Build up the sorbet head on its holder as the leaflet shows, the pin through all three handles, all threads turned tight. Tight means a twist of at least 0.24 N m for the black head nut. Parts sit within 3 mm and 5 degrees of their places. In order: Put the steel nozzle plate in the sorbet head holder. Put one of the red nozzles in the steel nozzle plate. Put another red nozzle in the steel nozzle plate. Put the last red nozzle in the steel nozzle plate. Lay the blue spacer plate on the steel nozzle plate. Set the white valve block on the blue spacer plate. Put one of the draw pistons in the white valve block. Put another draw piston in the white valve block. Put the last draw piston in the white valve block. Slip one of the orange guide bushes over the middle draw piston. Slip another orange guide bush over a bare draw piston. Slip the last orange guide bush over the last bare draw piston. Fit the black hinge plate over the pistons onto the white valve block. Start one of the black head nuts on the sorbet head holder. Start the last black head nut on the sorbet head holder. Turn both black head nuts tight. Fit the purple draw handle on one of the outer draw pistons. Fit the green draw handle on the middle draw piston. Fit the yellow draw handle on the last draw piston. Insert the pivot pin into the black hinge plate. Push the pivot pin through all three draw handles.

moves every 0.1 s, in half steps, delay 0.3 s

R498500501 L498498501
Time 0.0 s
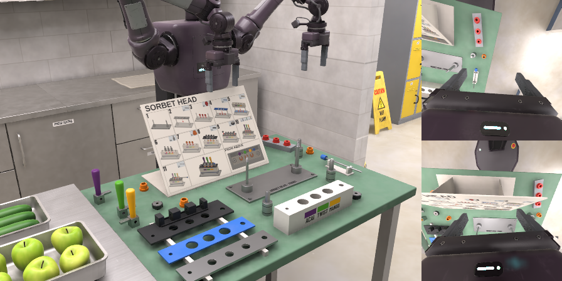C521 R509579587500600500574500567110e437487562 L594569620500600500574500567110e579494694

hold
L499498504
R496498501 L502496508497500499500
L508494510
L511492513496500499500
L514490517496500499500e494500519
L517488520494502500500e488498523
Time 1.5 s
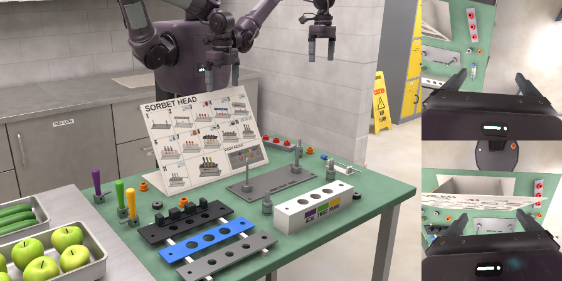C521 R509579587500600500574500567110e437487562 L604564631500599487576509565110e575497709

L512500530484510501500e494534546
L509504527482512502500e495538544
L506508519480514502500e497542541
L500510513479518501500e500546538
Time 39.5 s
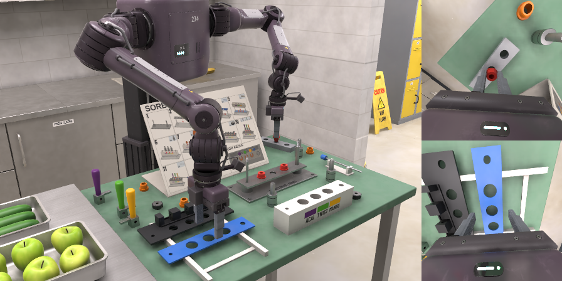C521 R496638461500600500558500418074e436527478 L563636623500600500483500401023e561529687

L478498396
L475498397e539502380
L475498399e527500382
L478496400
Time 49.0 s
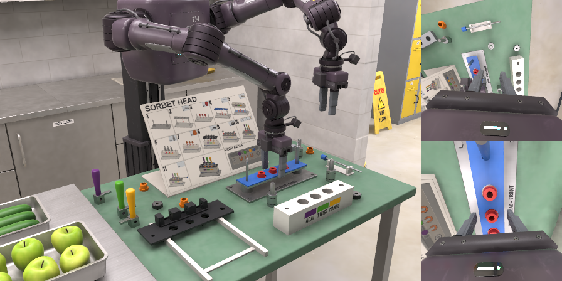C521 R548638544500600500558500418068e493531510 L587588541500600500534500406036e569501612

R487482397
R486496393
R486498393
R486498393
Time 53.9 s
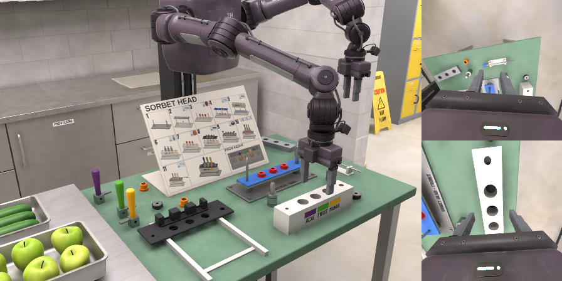C521 R570627493500600500558500418078e510529533 L617588578500600500534500406036e599500649

R495556504
R497556503
R496544506
R494526506
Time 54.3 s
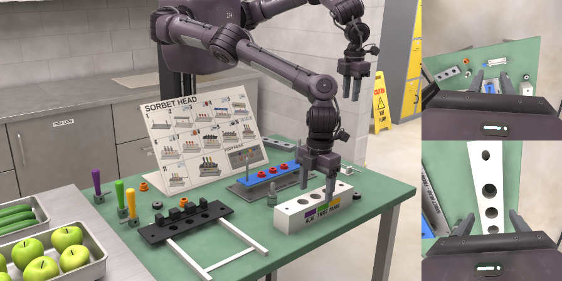C521 R570634492500600500557501418078e512534535 L617588578500600500534500406036e599500649

R493512504
hold
hold
R493494504499500498464
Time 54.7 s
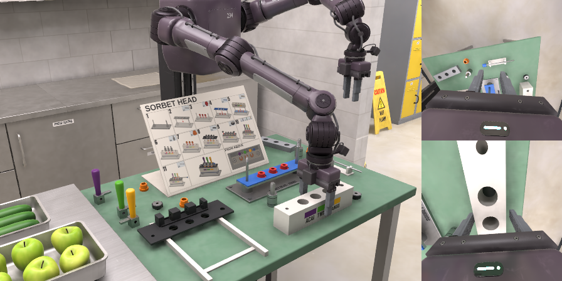C521 R570643492500600500558500418078e515543540 L617588578500600500534500406036e599500649

hold
R491496505
hold
hold
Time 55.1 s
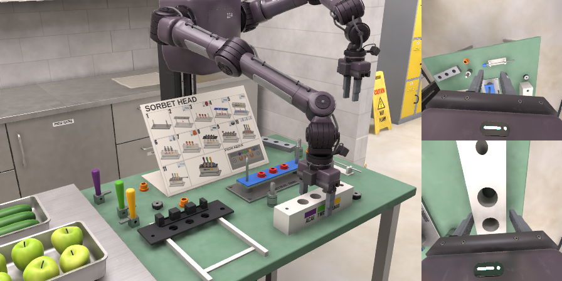C521 R570643492500600500558500418078e515544541 L617588578500600500534500406036e599500649

hold
R494492506
R492472507
R489448512
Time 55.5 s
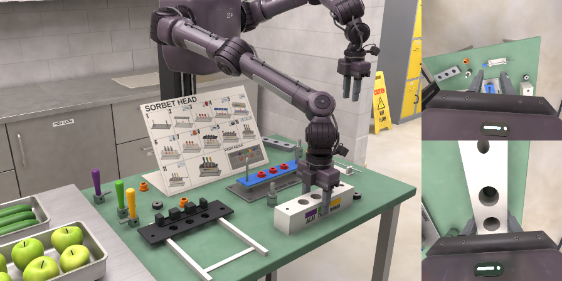C521 R570643492500600500558500418056e515544540 L617588578500600500534500406036e599500649

R481432527
R474426549e444442445
R468424563
R465428574
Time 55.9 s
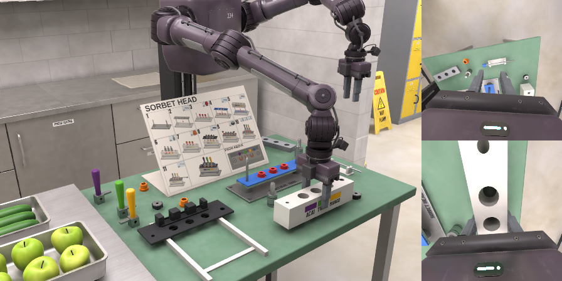C521 R570639493500600500558500418056e512538535 L617589577500600500534500406036e599500649

R462434582
R463438586
R463446592
R464454596e477472495
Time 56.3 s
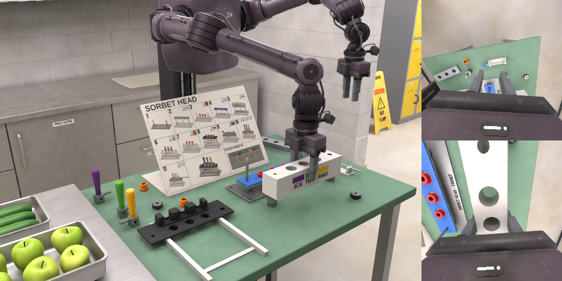C521 R562622507501600499558499418056e496525523 L616588578500600500534500406036e599500649

R463464598e485472499
R463474598e492470502
R469482586e504480505
R477490564e508492504
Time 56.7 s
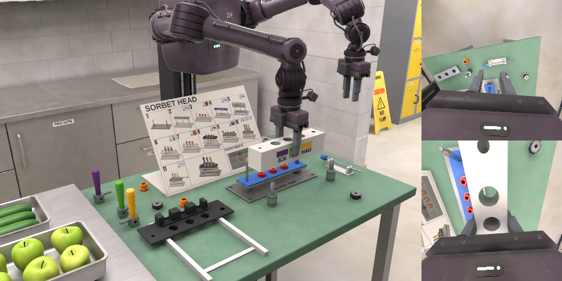C521 R554612527501600499557499418056e485518519 L617588578500600500534500406036e599500649

R486494540e509500503
R494496519e509502503
Re508498504
hold
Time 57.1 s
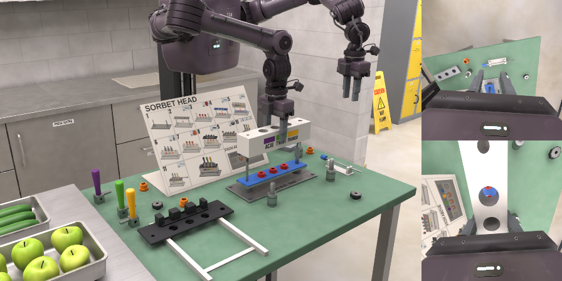C521 R548609543500600500558499418056e483513519 L617588578500600500534500406036e599500649

hold
R501506504
R501520504
R501530502
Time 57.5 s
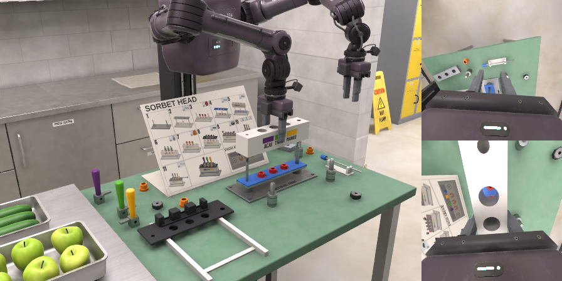C521 R547609544500600500558500418056e483513519 L617588577500600500534500406036e599501649

R501534502
R498544501
R497554503
R497556503
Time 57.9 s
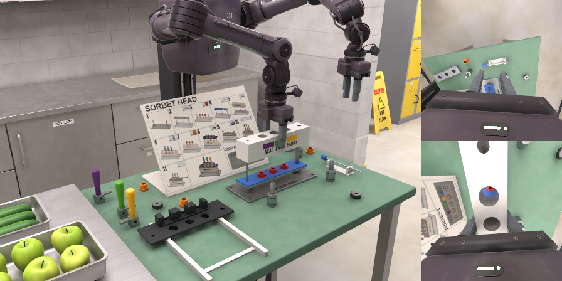C521 R548614544500600500558500418056e485515519 L617588578500600500534500406036e599501649

R499552503
R499536503
R499520503
R499506503
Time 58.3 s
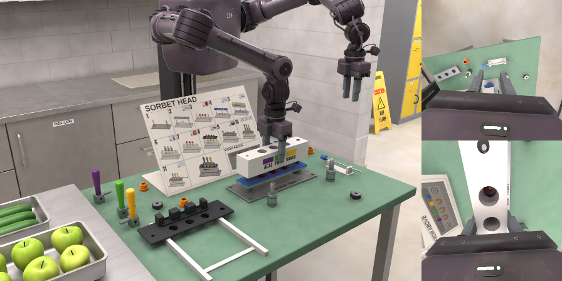C521 R548628544500600500558500418056e487522519 L617588578500600500534500406036e599501649

hold
hold
hold
R497502503500500500512
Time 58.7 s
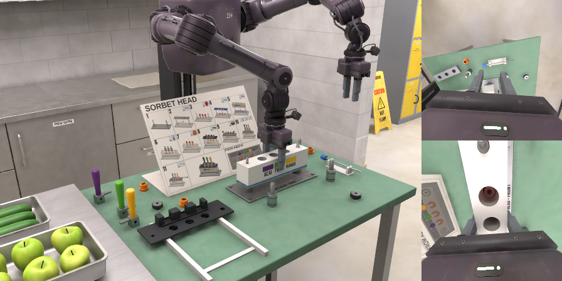C521 R548633544500600500558500418056e489525520 L617588578500600500534500406036e599501649

hold
hold
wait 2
R498498501
R498488501
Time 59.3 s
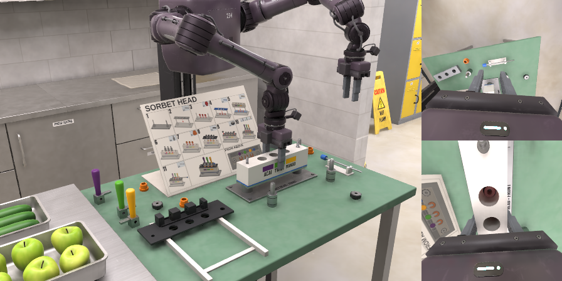C521 R548633544500600500558500418056e489526520 L617588578500600500534500406036e599501649

R498470501
R499448503
R501430502
R518434490500510500468
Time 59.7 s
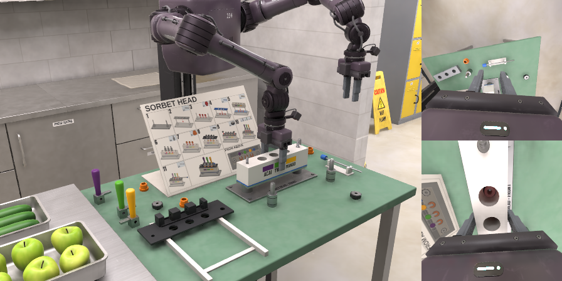C521 R548633544500600500558500418068e488525520 L617588578500600500534500406036e599501649

R544458473500526500500e530478513
R563486461501536502500e550496519
R573508453501540502500
R574520455498542501500
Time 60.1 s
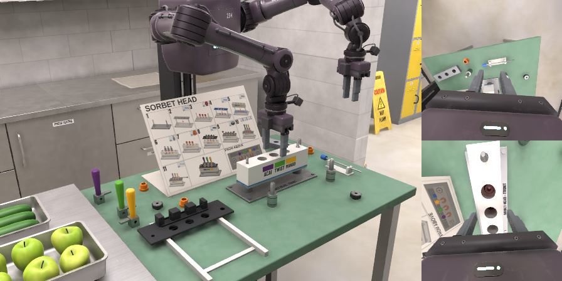C521 R550620543501600500555500417068e486519519 L617588578500600500534500406036e599501649

R569522459497540499500
R554518466499532498500
R538514475499522498500
R523508486497514499500
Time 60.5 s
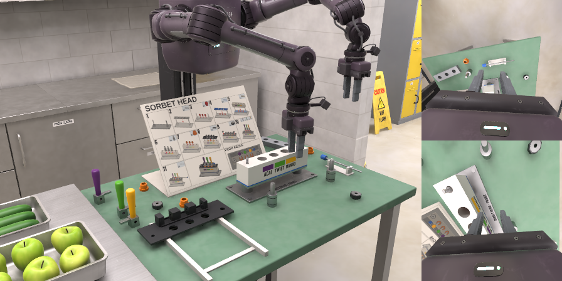C521 R565620533499600501528501404036e498521524 L617589578500600500534500406036e599500649

R507502496
hold
hold
hold
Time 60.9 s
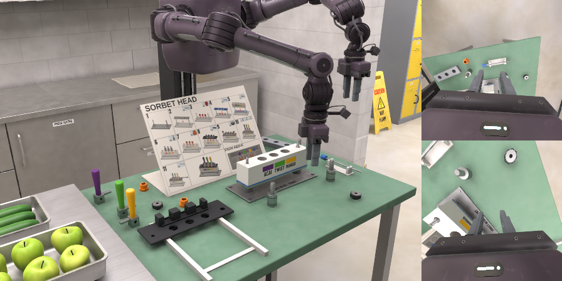C521 R575624527500600500510500400036e506525529 L617588578500600500534500406036e599500649

hold
hold
R502500499
hold
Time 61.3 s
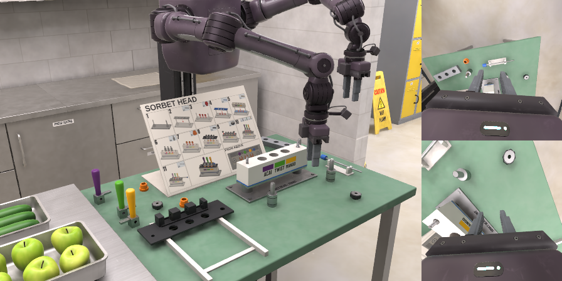C521 R575624527500600500509500400036e506525529 L617588578500600500534500406036e599500649

hold
hold
B500500497
B500500485
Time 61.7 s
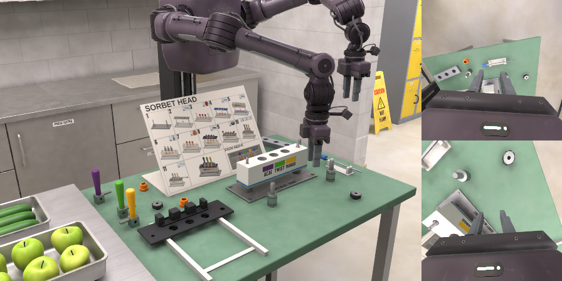C521 R576624527500600500509500400036e507525530 L617588578500600500534500406036e599500649

B500500468
R496498499 B500501452
B500501443
B500500441
B500500447
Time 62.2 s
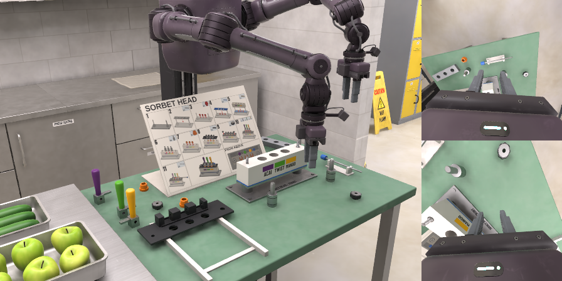C521 R570624523500600500504500400036e501525529 L614588572500600499530499405036e599500643

B500500460
B500500478
hold
hold
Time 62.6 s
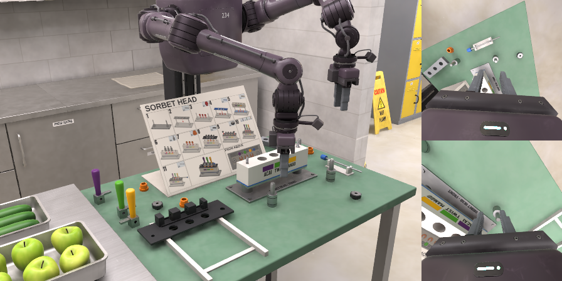C521 R548624509500600500487500401036e481525528 L599588550500600500513500401036e597500624

hold
hold
hold
hold
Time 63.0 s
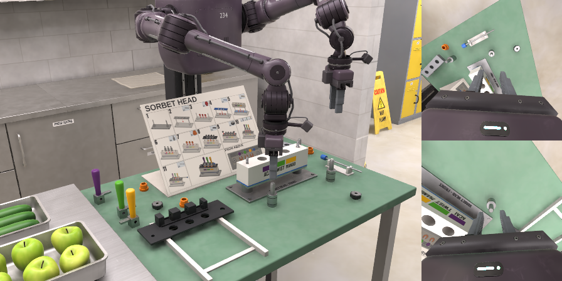C521 R542624507500600500483500401036e477525528 L595588546501600500509500400036e596500619

R485486494 L497524503
R474472485 L499556503
R463464478 L501582502
R458462476 L499596503
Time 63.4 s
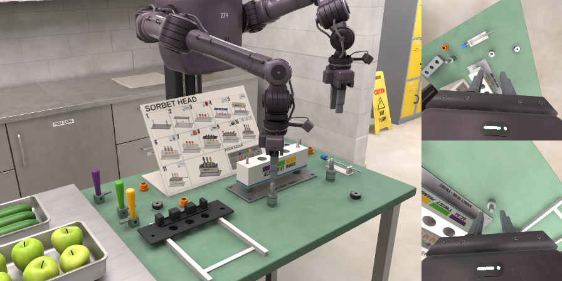C521 R543624507500600500483500401036e477525528 L595588546500600500509500400036e596500619

R463466478 L499602503
R472476486 L499598503
R484488497 L501576502
L499552503
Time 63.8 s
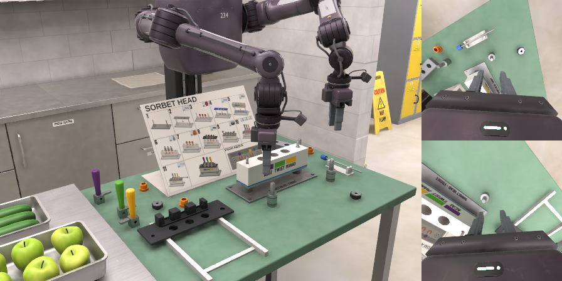C521 R537618503500600500483500401036e470521526 L596602546500600500509500400036e598509617

L499526504
R499498503 L499506504500500500500
hold
R499498503
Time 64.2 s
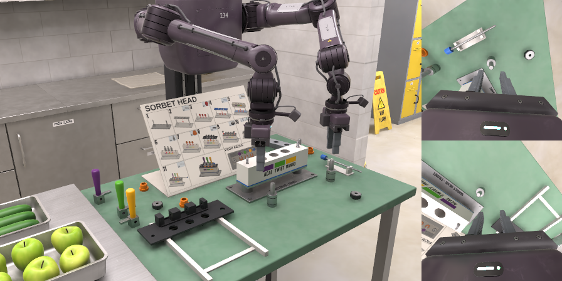C521 R532614500500600500483500401036e466519525 L595623546500600500509500400036e597520613

L499502503e493500492
L501516504e490508489
L501532504
L501540504
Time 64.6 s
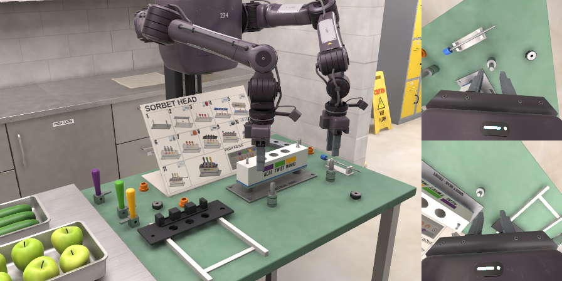C521 R532614500500600500483500401036e467519525 L596624546500600500509500400036e597520613

L501538504
L499530503
L499520503
hold
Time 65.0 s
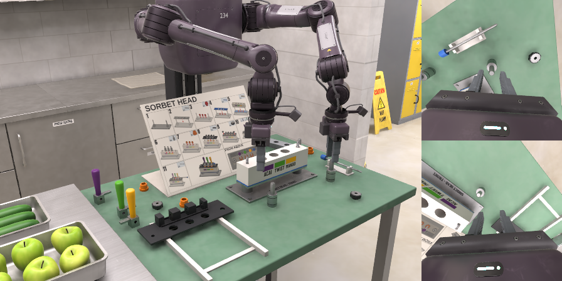C521 R533614500500600500483500401036e467519525 L596630546500600500509500400036e596523612

L499500503
L499498503500500500464
hold
hold
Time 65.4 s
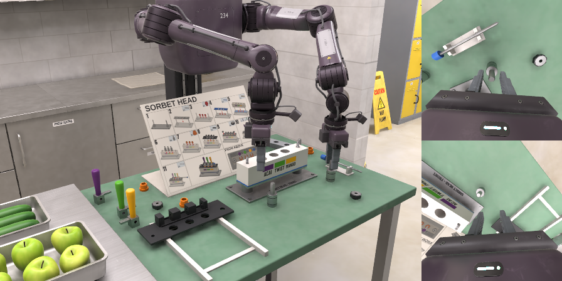C521 R533614500500600500483500401036e467519525 L596635546500600500509500400036e595527611

hold
hold
hold
L499494503
L499476503
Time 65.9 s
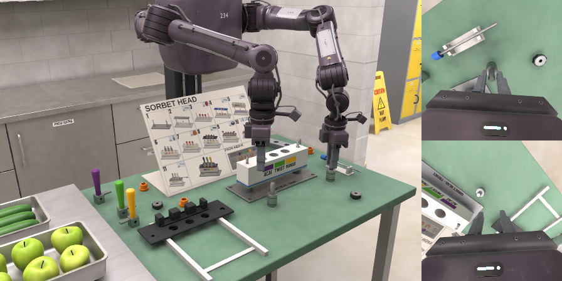C521 R533614500500600500483500401036e467519525 L596635546500600500509500400015e595527611

L494454502
L477434495
L458422488
L444422483
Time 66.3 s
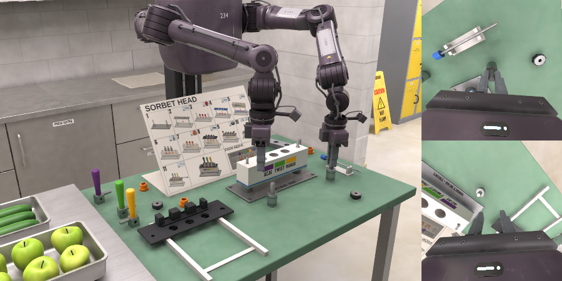C521 R533614500500600500483500401036e467519525 L596635546500600500509500400013e595525611

L433430482500500500500e471466476
L422442486e472470478
L414454494e475480481
L407466505e474490479
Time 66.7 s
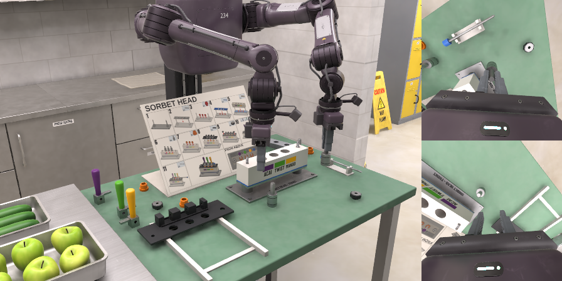C521 R533614500500600500483500401036e467519525 L588618543500600500509500400013e595517611

L404476510e474494479
L406484516e474496479
L413490518
L433496515
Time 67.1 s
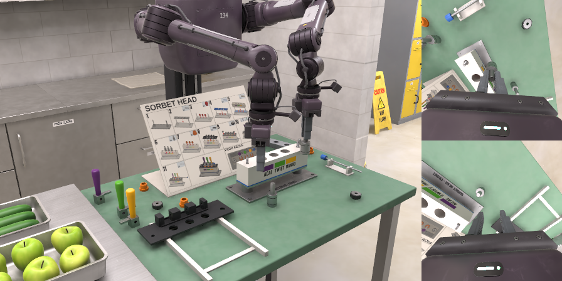C521 R532614500500600500483500401036e467519525 L569608541500600500509500400013e590511608

L454500513
L477500507
L493498504
hold
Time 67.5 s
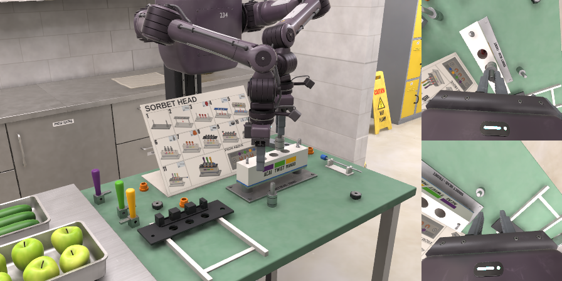C521 R532614500500600500483500401036e467519525 L551605543500600500509500400013e585511604

hold
hold
hold
L501498504
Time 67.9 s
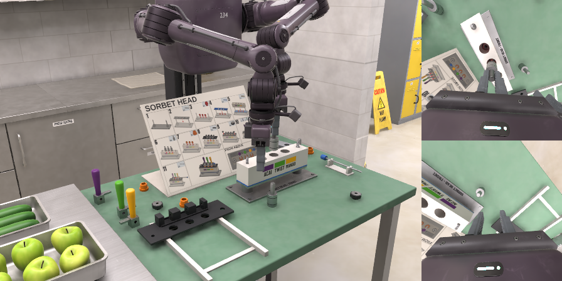C521 R532614500500600500483500401036e467519525 L548606544500600500509500400013e584511603

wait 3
L501510504
L501524504
L499526504
L500524506
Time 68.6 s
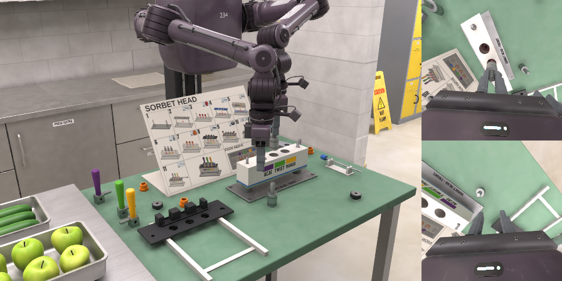C521 R532614500500600500483500401036e467519525 L548606544500600500509500400013e585511603

L501530504
L501538504
L499540504
L501538502
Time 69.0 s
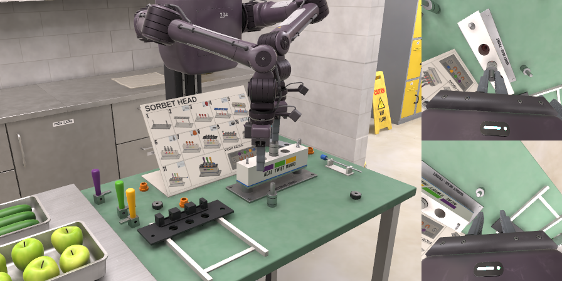C521 R532614500500600500483500401036e467519525 L548611544500600500509500400013e584514603

L501530502
L499518504
L499506504
hold
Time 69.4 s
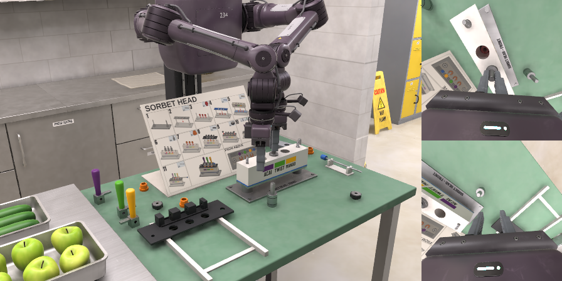C521 R532614500500600500483500401036e467519525 L548620544500600500509500400013e584519601

hold
hold
L499500503500500500513
hold
hold
